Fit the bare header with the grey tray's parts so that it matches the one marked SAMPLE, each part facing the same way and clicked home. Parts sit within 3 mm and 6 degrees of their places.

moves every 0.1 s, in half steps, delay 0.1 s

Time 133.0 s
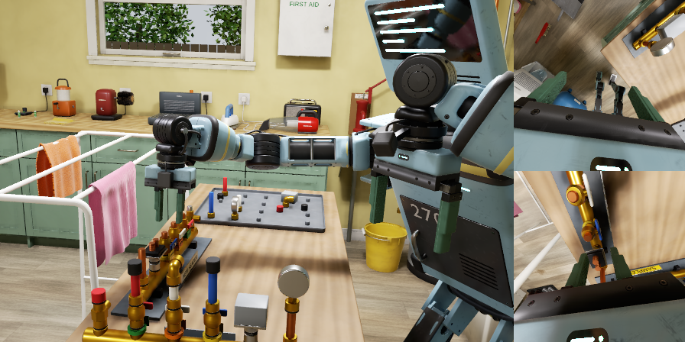C514 R451595510497599487598500482039e506564571 L553559403500600500451500587110e615539372

R550496589501502498500
R550500592503502497500
R548502590503504497500
R547504589
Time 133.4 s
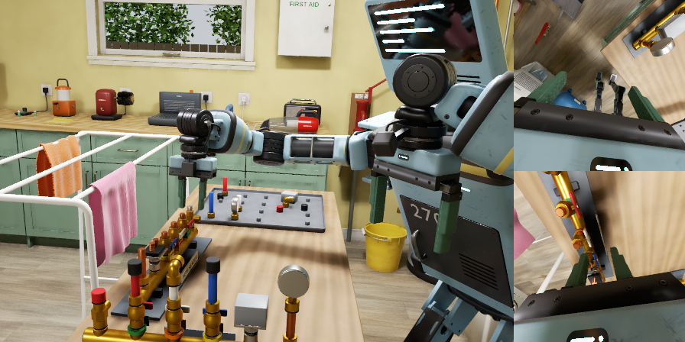C514 R462594530498599489598500480039e513566592 L553559403500600500451500587110e615539372

R548506590501502498500
R550508589504502498500
R550510589
R547510589501504498500
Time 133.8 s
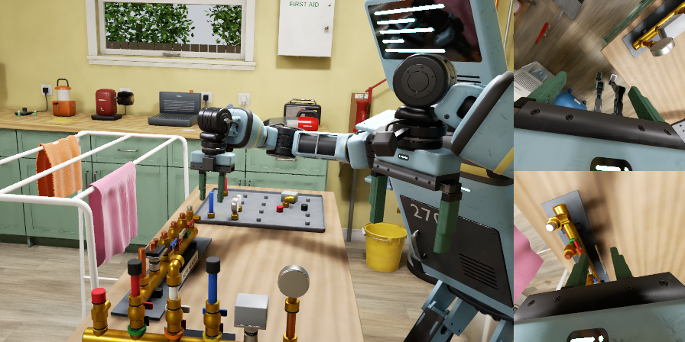C514 R473595550498600491598500478039e526563611 L553559403500600500451500587110e615539372

R547512589501504498500
R548514588501502498500
R548514588503502497500
R548514588504504498500
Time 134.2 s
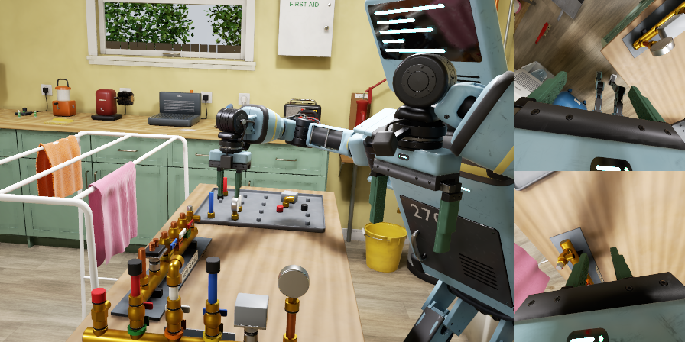C514 R483598569498600492597500476039e544554626 L553559403500600500451500587110e615539372

R548516588e588458543
R548518588501502498500e589462535
R547520589501504498500e585464527
R548522588e581470520
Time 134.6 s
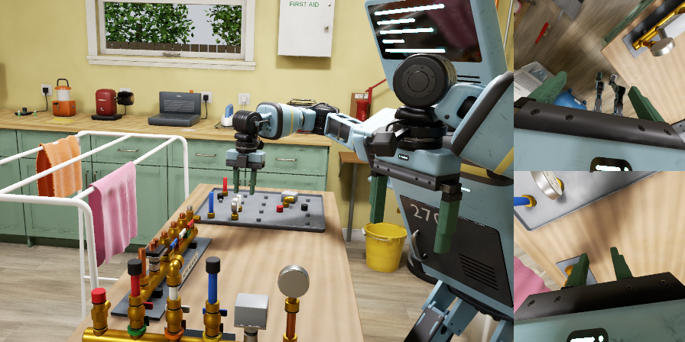C514 R494602589498600494596500474039e563545634 L553559403500600500451500587110e615539372

R547522586503502500500e577474515
R547524586503502500500e570476508
R547524586501504498500e567480506
R545526585501504498500e561486503
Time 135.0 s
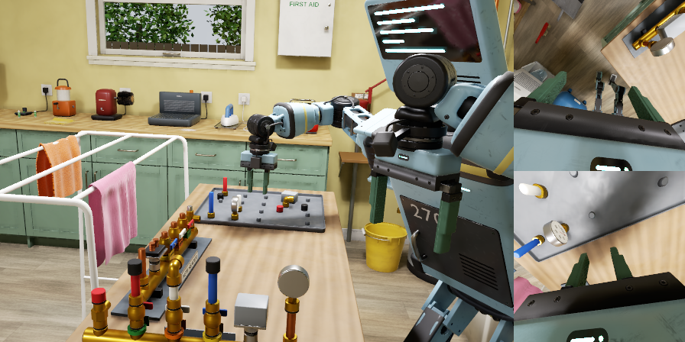C514 R504607608498600496596500472039e579540636 L553559403500600500451500587110e615539372

R545530585503502500500e555490501
R546532583503502500500e551492500
R545534582503504500500e541496499
R543540578e533504499
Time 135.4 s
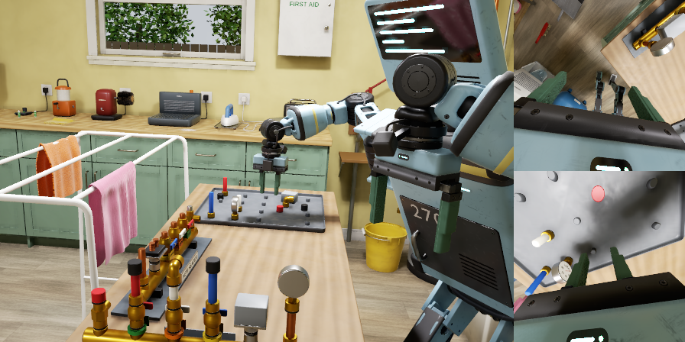C514 R514614627499600497595500469039e590539636 L553559403500600500451500587110e615539372

R538544568503502500500e524506500
R529542555e514512502
R518538534
R510530516501500498500
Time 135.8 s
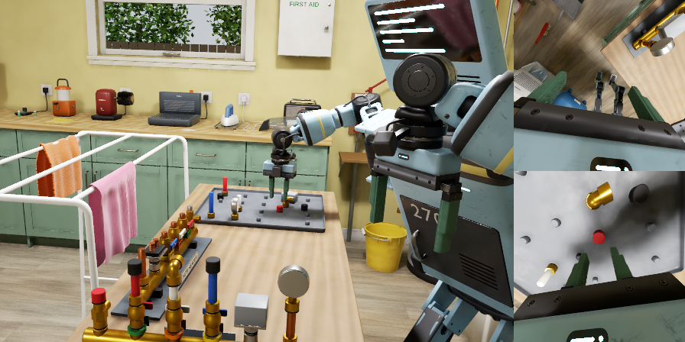C514 R522624641499600498595501468039e594541636 L553559403500600500451500587110e615539372

R505516507
hold
hold
R498514499
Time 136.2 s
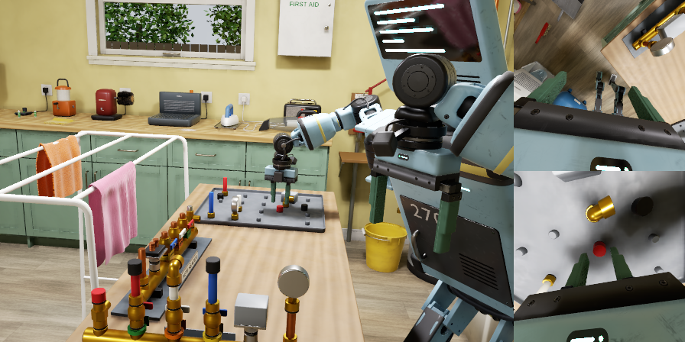C514 R522627642499600499595500468039e594541636 L553559403500600500451500587110e615539372

R498530499500502500500
R500532500
R502528501
R500518500
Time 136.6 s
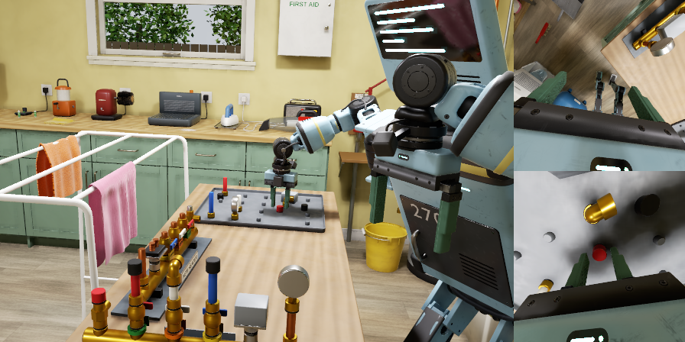C514 R522632642499600499595500467039e591543637 L553559403500600500451500587110e615539372

R500508500
R500502500
hold
R500500500500500500473
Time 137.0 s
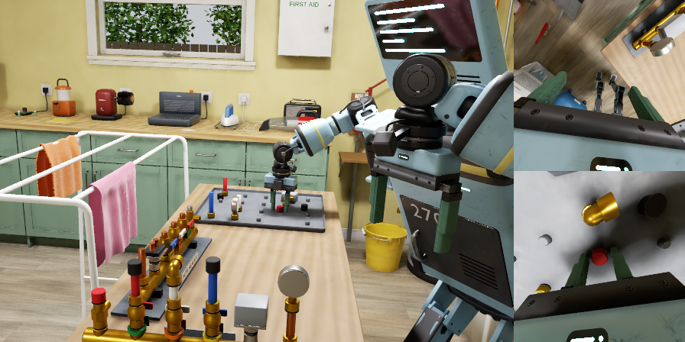C514 R522634642499600499595500467039e591543637 L553559403500600500451500587110e615539372

hold
hold
hold
R500498500
